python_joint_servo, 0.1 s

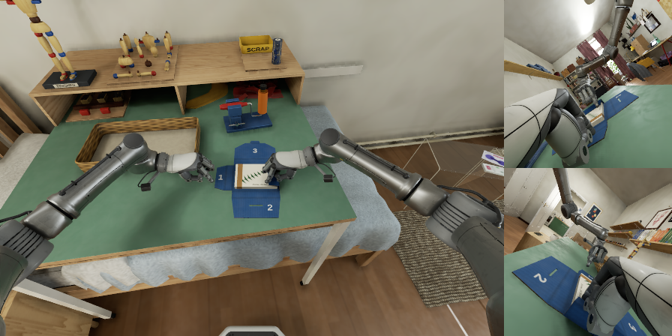R joints 42 39 -47 86 112 -52 -67, 614 -60 23, 0 45 -89, 0 89 45, 0, tips 22 47 87, 18 56 136, 6 48 80, -11 44 71. L joints 32 43 -33 85 121 -58 -77, 610 142 34, 6 -58 -81, -8 81 -58, 0, tips 22 -48 87, 19 -51 134, 6 -47 80, -11 -43 72. Torso joints 786. Base. Head 0 49. Camera 131 1 642, 66 0 -75, 0 -100 0
right.servo_j([0.727, 0.676, -0.814, 1.500, 1.952, -0.915, -1.177])
right.gripper.move(0.000)
right.move_thumb(0.022, 0.047, 0.087)
right.move_index(0.018, 0.056, 0.136)
right.move_middle(0.006, 0.048, 0.080)
right.move_ring(-0.011, 0.044, 0.071)
left.servo_j([0.552, 0.744, -0.573, 1.479, 2.105, -1.016, -1.342])
left.gripper.move(0.000)
left.move_thumb(0.022, -0.048, 0.087)
left.move_index(0.019, -0.051, 0.134)
left.move_middle(0.006, -0.047, 0.080)
left.move_ring(-0.011, -0.043, 0.072)
torso.move(0.786)
base.move(0.000, 0.000, 0.000)
head.move(0.000, 0.852)

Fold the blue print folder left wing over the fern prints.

right.servo_j([0.722, 0.663, -0.819, 1.469, 1.949, -0.922, -1.198])
right.move_thumb(0.023, 0.048, 0.086)
right.move_index(0.015, 0.056, 0.134)
right.move_middle(0.006, 0.047, 0.080)
right.move_ring(-0.011, 0.044, 0.072)
left.servo_j([0.582, 0.769, -0.633, 1.482, 2.070, -0.992, -1.309])
left.move_thumb(0.023, -0.048, 0.087)
